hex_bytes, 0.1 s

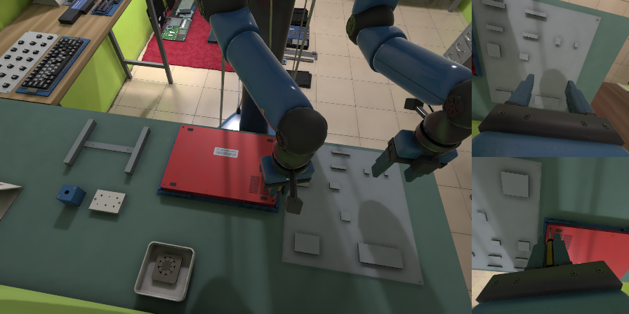R 107 531 233, 0 100 0, -99 0 -16, 18. L 368 497 262, 0 100 0, 99 -1 -16, 63. Base. Camera 633, 1 86 52, 100 -2 0

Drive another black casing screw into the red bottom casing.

80180080E8007FE944FEB80080080080080080054C800800800
